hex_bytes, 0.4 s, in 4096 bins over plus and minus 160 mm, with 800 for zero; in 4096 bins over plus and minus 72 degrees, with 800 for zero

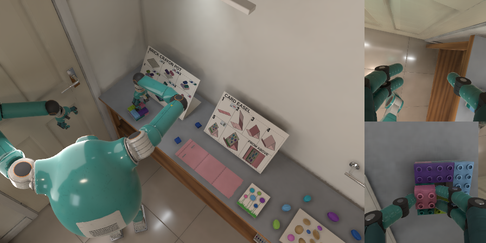R -228 1450 1008, -5 100 -3, -76 -6 -64, 25, tips 0 -21 144, 12 22 146, -12 21 146. L -596 1340 824, 2 95 32, 55 -28 79, 66, tips 0 43 146, 12 -41 146, -12 -41 146. Base. Camera 2281, 2 85 52, 100 -2 0

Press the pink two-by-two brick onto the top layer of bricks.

7F68067AD8227F3800EA7800800800800800800800800800800800800800800800799800800800800800800800800800800800800
